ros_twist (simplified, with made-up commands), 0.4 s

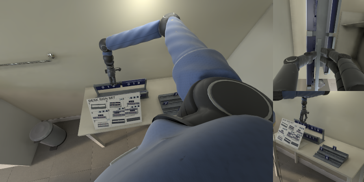R 767 -336 209, -4 5 -100, -85 52 6, 6, tips 0 -15 175, 15 13 178, -15 14 178. Base. Head -41 52. Camera 115 -58 952, 46 -40 -79, -65 -76 0

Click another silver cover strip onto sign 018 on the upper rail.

twist: {linear: {x: 0.001, y: -0.002, z: 0.000}, angular: {x: 0.00, y: 0.00, z: 0.00}}
gripper: {position: 0.000}
thumb: {thumb_x: 0.000, thumb_y: 0.000, thumb_z: 0.000}
index: {index_x: 0.000, index_y: 0.000, index_z: 0.000}
middle: {middle_x: 0.000, middle_y: 0.000, middle_z: 0.000}
cmd_vel: {linear: {x: 0.000, y: 0.000}, angular: {z: 0.000}}
head: {pan: 0.00, tilt: 0.00}
